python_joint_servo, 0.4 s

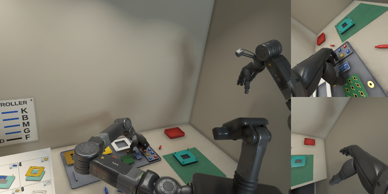R joints 148 8 -78 42 -94 106 -145, 545 -85 1293, 0 0 -100, 100 -1 0, 96, tips 15 -12 123, 21 106 124, 4 106 125, -13 107 122, -28 104 102. L joints 110 76 -101 93 116 -58 -41, 514 375 838, 0 0 -100, -62 79 0, 25, tips 17 -19 106, 17 -75 107, 6 -44 74, -10 -40 66, -21 -39 60. Torso joints 163. Base. Camera -459 280 1599, 92 8 -39, 14 -99 10
right.servo_j([2.579, 0.145, -1.362, 0.741, -1.634, 1.848, -2.532])
right.gripper.move(0.096)
right.move_thumb(0.015, -0.012, 0.123)
right.move_index(0.021, 0.106, 0.124)
right.move_middle(0.004, 0.106, 0.125)
right.move_ring(-0.013, 0.107, 0.122)
right.move_little(-0.028, 0.104, 0.102)
left.servo_j([1.926, 1.320, -1.758, 1.628, 2.016, -1.021, -0.723])
left.gripper.move(0.025)
left.move_thumb(0.017, -0.019, 0.106)
left.move_index(0.017, -0.075, 0.107)
left.move_middle(0.006, -0.044, 0.074)
left.move_ring(-0.010, -0.040, 0.066)
left.move_little(-0.021, -0.039, 0.060)
torso.move(0.163)
base.move(0.000, 0.000, 0.000)

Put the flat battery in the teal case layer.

left.servo_j([1.928, 1.317, -1.831, 1.625, 2.034, -0.957, -0.760])
left.move_middle(0.006, -0.043, 0.074)
left.move_ring(-0.010, -0.040, 0.067)
